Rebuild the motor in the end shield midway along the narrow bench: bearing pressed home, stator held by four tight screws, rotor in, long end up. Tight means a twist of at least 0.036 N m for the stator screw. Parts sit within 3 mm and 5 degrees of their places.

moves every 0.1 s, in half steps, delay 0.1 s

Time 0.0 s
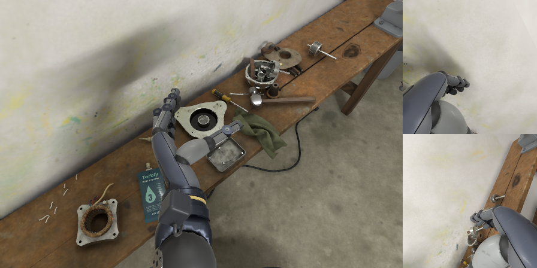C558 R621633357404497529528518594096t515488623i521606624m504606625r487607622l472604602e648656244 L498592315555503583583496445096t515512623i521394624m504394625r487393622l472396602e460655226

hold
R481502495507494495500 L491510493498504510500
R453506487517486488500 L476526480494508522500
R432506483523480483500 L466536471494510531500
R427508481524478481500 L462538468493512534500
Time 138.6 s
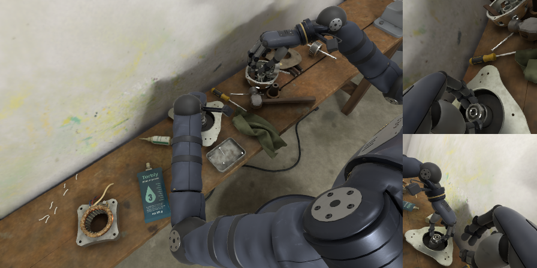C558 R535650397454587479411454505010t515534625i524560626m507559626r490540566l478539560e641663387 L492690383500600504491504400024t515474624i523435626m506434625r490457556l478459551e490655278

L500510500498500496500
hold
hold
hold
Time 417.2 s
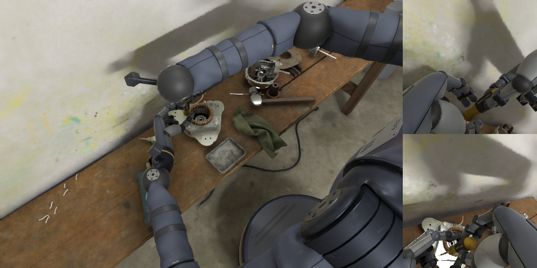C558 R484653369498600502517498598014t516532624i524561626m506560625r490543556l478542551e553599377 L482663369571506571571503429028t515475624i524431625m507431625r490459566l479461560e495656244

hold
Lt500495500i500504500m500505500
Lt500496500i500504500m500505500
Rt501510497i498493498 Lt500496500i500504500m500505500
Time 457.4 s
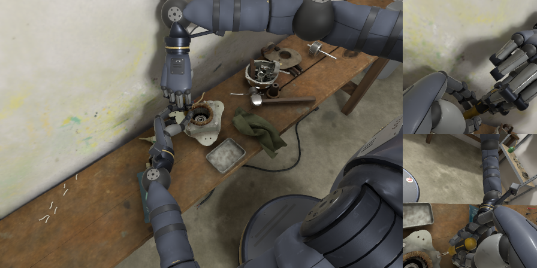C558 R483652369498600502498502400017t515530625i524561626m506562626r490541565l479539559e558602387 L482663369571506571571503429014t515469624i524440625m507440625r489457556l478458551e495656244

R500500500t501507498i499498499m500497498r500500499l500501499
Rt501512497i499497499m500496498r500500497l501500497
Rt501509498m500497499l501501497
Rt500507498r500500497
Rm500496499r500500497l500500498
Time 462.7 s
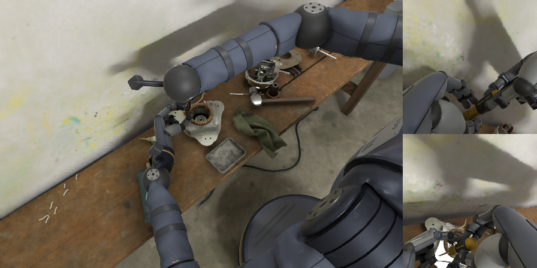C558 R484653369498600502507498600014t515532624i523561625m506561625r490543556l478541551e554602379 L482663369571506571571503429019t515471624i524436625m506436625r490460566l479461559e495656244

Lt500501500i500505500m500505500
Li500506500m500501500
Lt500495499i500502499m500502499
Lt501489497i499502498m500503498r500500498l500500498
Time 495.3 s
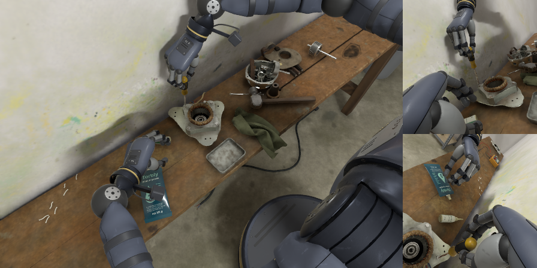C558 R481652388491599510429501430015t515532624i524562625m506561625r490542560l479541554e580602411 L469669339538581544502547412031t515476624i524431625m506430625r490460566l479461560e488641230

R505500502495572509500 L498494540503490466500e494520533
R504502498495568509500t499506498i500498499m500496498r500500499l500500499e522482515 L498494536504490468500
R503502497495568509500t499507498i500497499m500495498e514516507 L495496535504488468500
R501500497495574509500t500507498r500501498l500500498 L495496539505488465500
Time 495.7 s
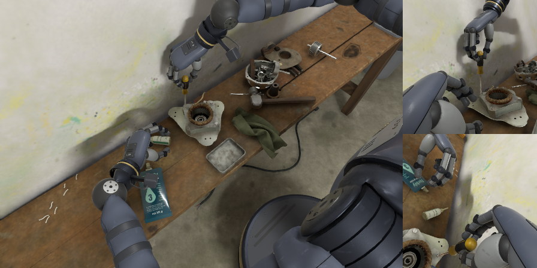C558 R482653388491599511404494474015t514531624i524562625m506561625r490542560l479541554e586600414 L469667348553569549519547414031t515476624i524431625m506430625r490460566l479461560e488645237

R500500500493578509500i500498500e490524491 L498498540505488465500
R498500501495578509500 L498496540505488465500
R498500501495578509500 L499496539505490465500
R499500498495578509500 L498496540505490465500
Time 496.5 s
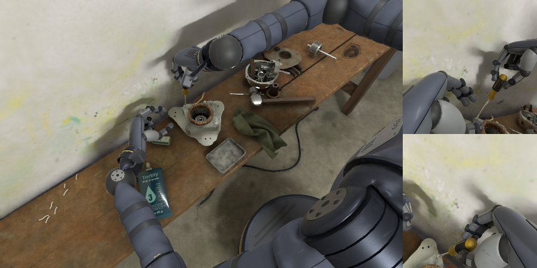C558 R482652388491599513437484576015t514532624i524561625m506561625r490542558l478541552e572607403 L468664365571531563555532423031t515476624i524431625m506430625r490460566l479461560e491655252

R500500500494578507500 L503498542505488465500
R502500499494578507500 L506496545503488466500
R502502499496578506500e449490432 L519498550503492471500
R499500498497576508500e450478430 L535500557503494481500
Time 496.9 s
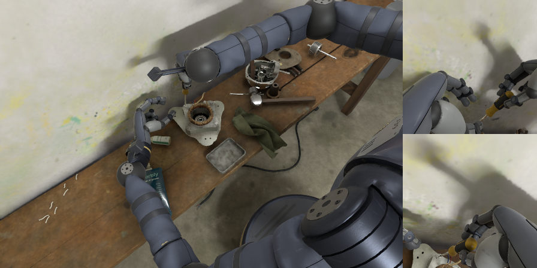C558 R482653388492599513489486598014t514532624i524561625m506561625r490542558l478541552e561607389 L469663375571511570567518428031t515476624i524431625m506430625r490460566l479461560e495659259

R499500498495576509500e452482425 L543502555501496491500
R502500499494568507500 L541502545
R502500499497538503500 L527502528
R502500499500512500500 L511500511
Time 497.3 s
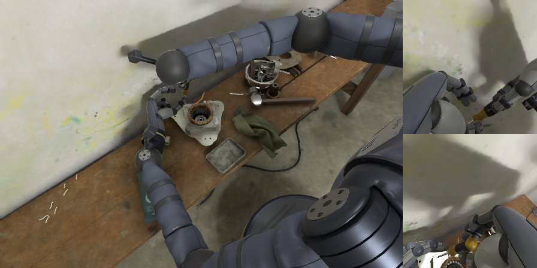C558 R482653388494599514540490591014t514532624i524561625m506561625r490542558l478541552e553605376 L477663386570506571570514430031t515476624i524431625m506430625r490460566l479461560e497662265

Rt501504499i499499499m500496498 L503500503500500500500
Rl500500501 L502500499
Rr500499501
Ri500499500m500497499
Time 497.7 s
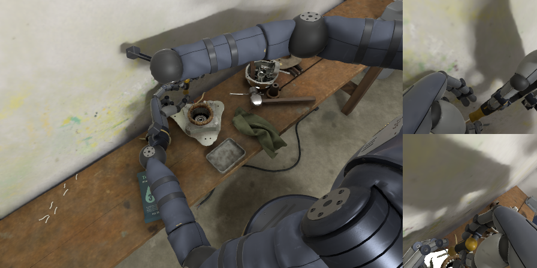C558 R482653388494599514541490590015t515531624i523562625m506561625r490542558l478541553e553605376 L478663386570506571570514430031t515476624i524431625m506430625r490460566l479461560e497662265

hold
L501502502
L504502505
L511500511
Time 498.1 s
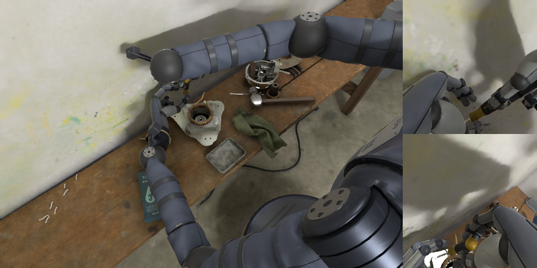C558 R482653388494599514541489591015t515531624i524562625m506561625r490542559l478541553e553605376 L478663387570506571570514430031t515476624i524431625m506430625r490460566l479461560e498662265

L514500513
L511500511
L503500503500498500500
hold
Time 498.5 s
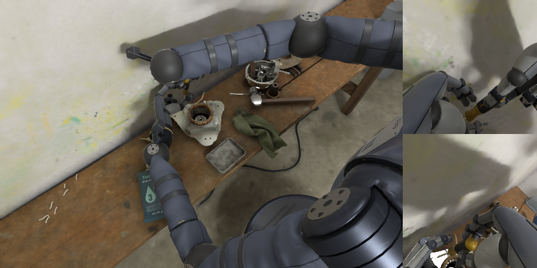C558 R482653388494599514541489591015t515531624i524562625m506561625r490542559l478541553e553605376 L480663389570506571570514430031t515476624i524431625m506430625r490460566l479461560e498662266

hold
L500500500t500495500i500505500m500505500
hold
Lt500495500i500505500m500505500
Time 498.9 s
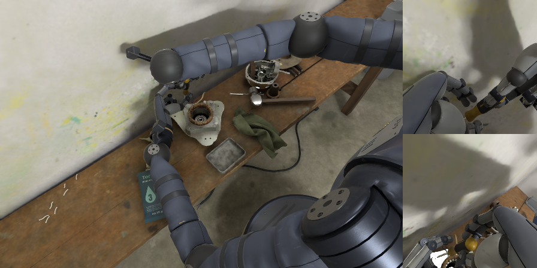C558 R482653388494599514541489591015t515531624i524562625m506561625r490542559l478541553e553605376 L480663389570506572570514430024t515473624i524434625m506434625r490460566l479461560e498662266

Lt500496500i500505500m500505500
Lt500496500i500505500m500505500
Lt500501500i500505500m500505500
Li500505500m500505500
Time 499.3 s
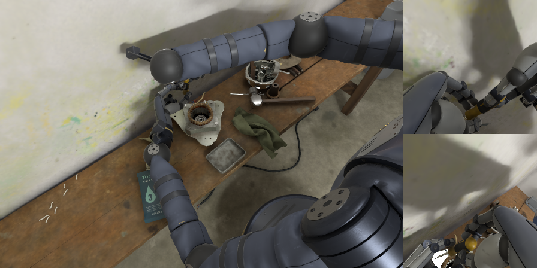C558 R482653388494599514541489591015t515531624i524562625m506561625r490542559l478541553e553605376 L480663389570506572570514430016t515471625i524439626m506439626r490460566l479461560e498662266

Lt500497499i500501499m500501499
Lt501492499i500502499m500502499r500500499l500500499
Lt501488497i499504498m500504497r500500497l501500497
Lt501487497i499506499m500506498
Li499506498r500500497l501499497
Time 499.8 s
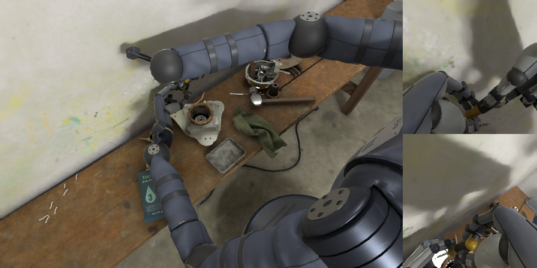C558 R482653388494599514541489591015t515531624i524562625m506561625r490542559l478541553e553605376 L480664389570506571570514430014t515469624i524440625m507440625r490460564l479461558e498662266

Lm499506498r500500497l501499497
hold
Lr500500497l500500498
Rt500503500i500499500m500498499 Lr500500497l500500498
Rt500501500i500499500m500499500
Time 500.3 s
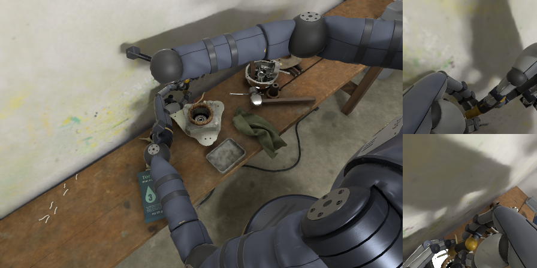C558 R482653388494599514541489591015t515531624i524562625m506561625r490542559l478541553e553605376 L480663389570506572570514430014t515470624i524441625m506440625r490460560l479460554e498662266

Rt500499500i500501500m500501500 Lr500499498l500499498
Rt500498500i500503500m500503500
Rt500496500i500504500m500504500
Rt500494500i500506500m500507500r500500501l500500501 Lr499499499l500499499
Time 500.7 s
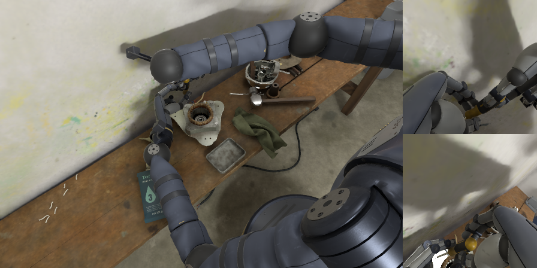C558 R482653388494599514541489591020t515529624i524564625m506564625r490542559l478541553e553605376 L480663389570506572570514430014t515470624i524441625m506440625r491459558l479459552e498662266

Rt500494500i500506500m500507500r500500502l501499502
R500500500r500500503l501499504
Rr500500503l501499504 Lr500499499
Rr500500503l500499504
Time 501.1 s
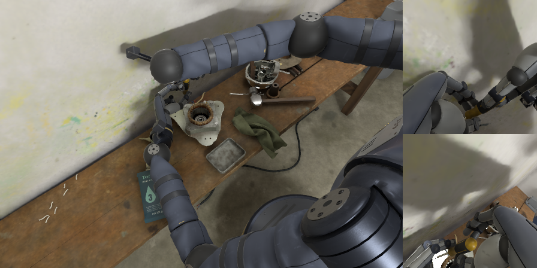C558 R482653388494599514541489591032t514523624i524570625m506571625r490541562l479539557e553605376 L480663389570506572570514430014t515470624i524441625m506440625r490458557l478459551e498662266

R500500500499500503500l500500502e501492506
R501500502496500506500r500500502e508490518
R502498504496486506500l500500501e516492537
R501500502499448498500r500499501
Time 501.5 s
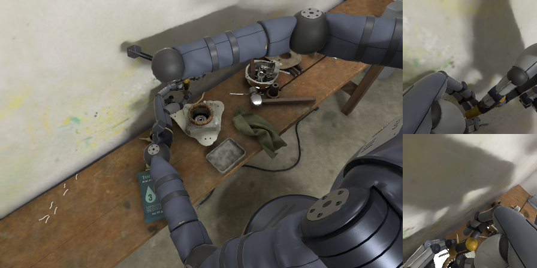C558 R482653388491599512538492592033t514523624i524570625m506571625r490541565l479539559e555603380 L480663389570506572570514430014t515470624i524441625m506440625r490458556l478459551e498663266

R501500497505414491500r500499501
R503500497511400489500e554480586
R503500497511396489500
R504500498508396488500r500500501
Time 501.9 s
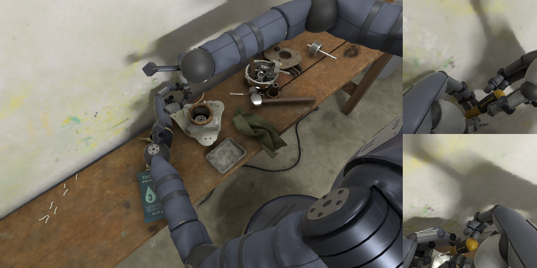C558 R482653388490599511469486594033t514523624i524570625m506571625r490540565l478539560e565600397 L480663389570506572570514430014t515470624i524441625m506440625r490458556l478459551e498663266

R504500500508396488500
R503500503509396490500
R503498503509398490500
R502498504509400490500e557480543
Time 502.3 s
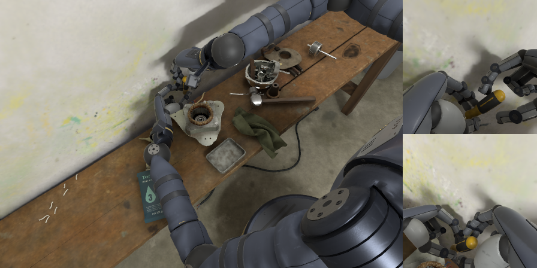C558 R483653388491599511412487545033t514523624i524570625m506571625r490540566l478539560e580598411 L480663389570506572570514430014t515470624i524441625m506440625r490458556l478459551e498663266

R500500504509404490500e540466527 Le495496498
R498498505507416491500
R498496505504428494500
R498498505504436494500
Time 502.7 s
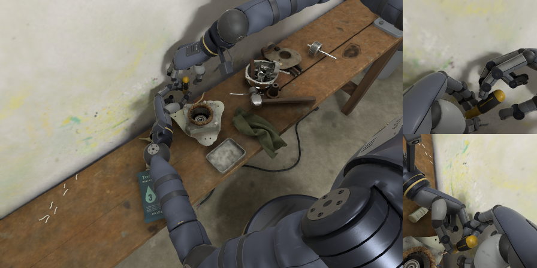C558 R484653388491599512402493483033t514523624i524570625m506571625r490540566l478539560e586593415 L480663389570506572570514430014t515470624i524441625m506440625r490458556l478459551e498662266

R497498503504436494500
R496498502506434493500
R496498502506432493500e477550482
R496498502508422492500
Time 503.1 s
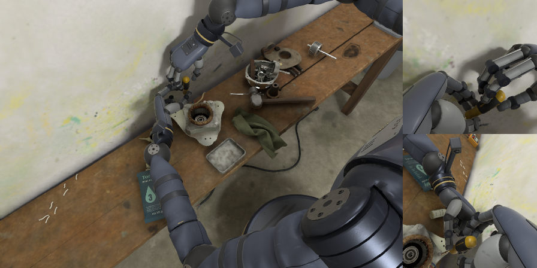C558 R483652389491599511420499440033t514523624i524570625m506571625r490540566l478539560e583600413 L480663389570506572570514430014t515470624i524441625m506440625r490458556l478459551e498662266

R499502503509412490500
R499500498506430493500
R497500493503466497500
R498500494
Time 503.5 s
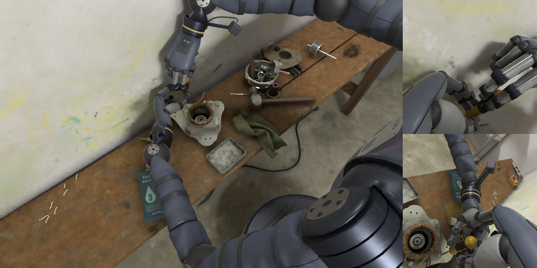C558 R482653388491599510456505410033t514523624i524570625m506571625r490540566l478539560e573603404 L480664389570506572570514430014t515470624i524441625m506440625r490458556l478459551e498662266

hold
Lt500488497r500499499
hold
Rt501501500i500499500m500499500
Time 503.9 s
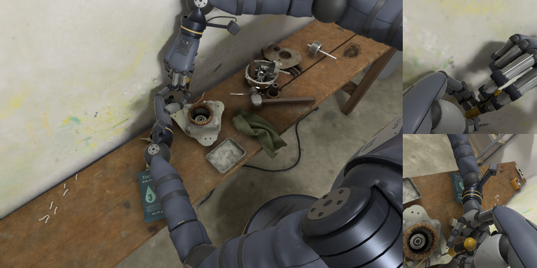C558 R482653388491599511456506410033t514523624i524570625m506571625r490540566l478539560e572603404 L480663389570506572570514430014t515470625i524441625m506440625r490457556l478458551e498662266

Rt501505500i500495500m500495500
hold
Rt500505500i500495500m500495500
Rt500504500i500495500m500495500
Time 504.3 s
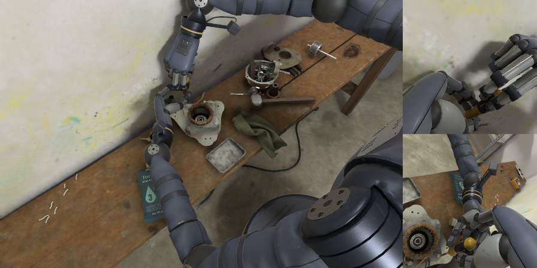C558 R482653388491599511456506410023t515528624i524565625m506566625r490540566l478539560e572603404 L480663389570506572570514430014t515470625i524441625m506440625r490457556l478458551e498662266

Rt500504500i500495500m500495500
Rt500504500i500495500m500495500
Rt500499500i500499500m500495500
Rt500499500m500494500
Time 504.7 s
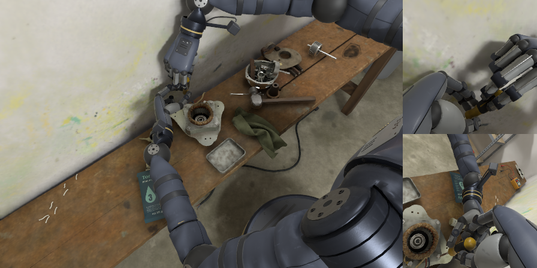C558 R482653388491599511456506410016t515530625i524562626m506561626r490540566l478539560e572603404 L480663389570506572570514430014t515470625i524441625m506440625r490457556l478458551e498662266

Rt500505499i499497499m500499499
Rt500510498i499495499m500498498r500500498l501500498
Ri499496499m500499498r500500497
Ri499496499m500497499l501500497
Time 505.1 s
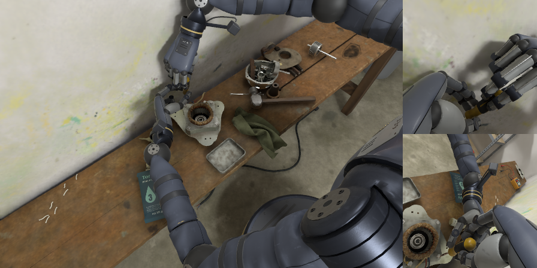C558 R482653388491599511456506410015t515531625i524561626m506560625r490540565l479539558e572603404 L480663389570506572570514430014t515470625i524441625m506440625r490457556l478458551e498662266

Rt501509497i499495498m500496498r500500497l501500497 Li499505499m500505498
Rr500500497 Lt500494499i499502500m500502499
Rl500500498 Lt500501500i500500499m500499500
Rr500500497l500500498 Lt500502500i500498500m500498500
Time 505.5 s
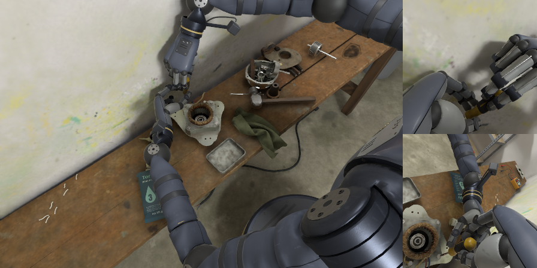C558 R482653388491599511456506410014t515531624i524561625m506560625r491540561l479539555e572603404 L480663389570506572570514430015t515470625i524440625m506439626r490457556l478458551e498662266

Rl500500498 Lt500503500i500497500m500497500
Lt500504500i500496500m500496500
Ri499495499r499501497l500501498 Lt500505500i500493500m500493500r500502502l500501502
Lt500503500r500501504l501503503
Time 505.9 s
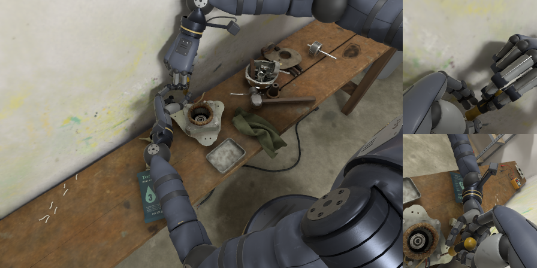C558 R482653388491599511456506410014t515531624i524561625m506560625r490540559l479539553e572603404 L480663389570506572570514430024t514475625i524435625m506435626r490457556l478459552e498662266

Lr500503505l500502505
Lr500501506l500501503
Rr500501499l500501499 Lt501499500l500500502
Lr500500504l501500502
